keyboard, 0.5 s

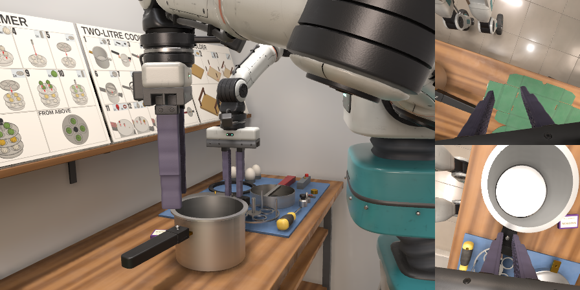R 36 280 953, 0 100 0, -94 0 34, 19. L -61 143 491, 0 100 0, 0 0 -100, 55. Base. Camera 412, 0 16 99, 100 3 0

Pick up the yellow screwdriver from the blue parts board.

R> d31 r26 w25 i1 q34 z16
